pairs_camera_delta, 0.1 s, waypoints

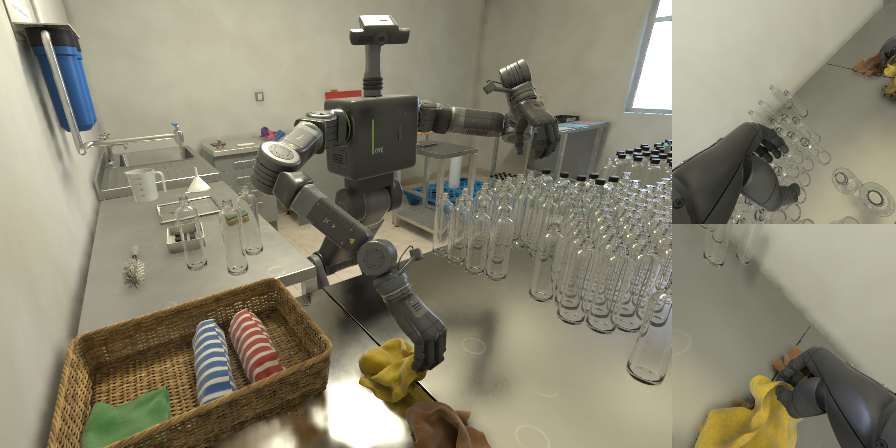R 176 265 708, 7 93 35, 66 22 -71, 0, tips 18 47 121, 21 60 126, 4 54 124, -12 52 122, -27 54 109. L 531 -197 981, 4 92 38, -33 -35 88, 46, tips 15 -16 124, 21 -78 125, 4 -78 125, -13 -78 122, -27 -80 110. Base. Camera 604, -4 -92 -38

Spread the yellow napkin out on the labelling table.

R: position x=-1 y=-15 z=+1 rotation rx=+0.1 ry=+0.0 rz=+0.1 thumb thumb_x=+1 thumb_y=+19 thumb_z=-9 index index_x=-2 index_y=-21 index_z=-8 middle middle_x=+0 middle_y=-6 middle_z=-3 ring ring_x=+0 ring_y=+1 ring_z=+0 little little_x=+0 little_y=-1 little_z=+0 | L: position x=+0 y=+0 z=+0 rotation rx=+0.2 ry=+0.0 rz=+0.1 grip=+1 thumb thumb_x=+0 thumb_y=+1 thumb_z=+0 index index_x=+0 index_y=+0 index_z=+0 middle middle_x=+0 middle_y=+0 middle_z=+0 ring ring_x=+0 ring_y=+0 ring_z=+0 little little_x=+0 little_y=+0 little_z=+0 | base forward=+0 left=+0 turn_left=+0.0
